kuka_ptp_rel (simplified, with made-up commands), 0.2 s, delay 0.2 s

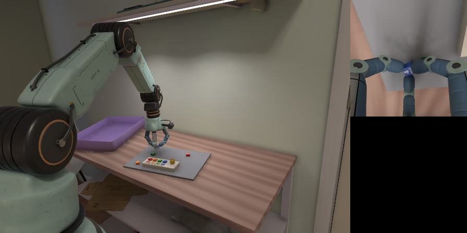R joints -22 49 78 -6 45 -128, 539 225 36, 1 -1 -100, -90 44 -2, 15, tips 0 -17 133, 12 7 133, -14 9 133. Torso joints 269. Base. Camera -174 -452 476, 75 59 -29, 60 -80 -7

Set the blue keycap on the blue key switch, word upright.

PTP_REL {A1 2.75, A2 -4.18, A3 8.87, A4 -0.26, A5 -4.73, A6 2.22}
GRIP(0.3)
SET_thumb({thumb_x 0.0, thumb_y 1.4, thumb_z -1.0})
SET_index({index_x -1.0, index_y 0.0, index_z -0.5})
